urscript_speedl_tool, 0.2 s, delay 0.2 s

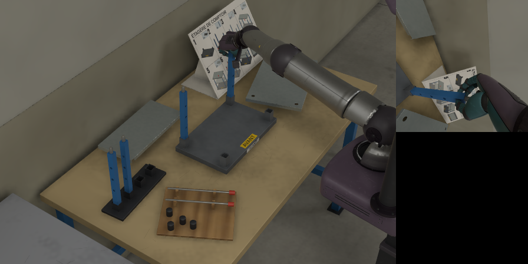R 131 1299 2055, 28 78 56, -89 -1 45, 14, tips 18 38 122, 23 67 125, 4 66 124, -9 40 66, -21 39 60. Base. Camera 1564, 0 63 77, 100 0 0

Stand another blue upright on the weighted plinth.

speedl(in_tool([-0.005, 0.001, -0.006, 0.00, 0.00, 0.00]), a=5)
rq_move(204)
set_thumb([-0.003, -0.042, 0.011])
set_index([0.001, 0.034, 0.003])
set_middle([-0.001, 0.031, 0.005])
set_ring([0.000, 0.000, 0.000])
set_little([0.000, 0.000, 0.000])
set_base([0.000, 0.000, 0.00])
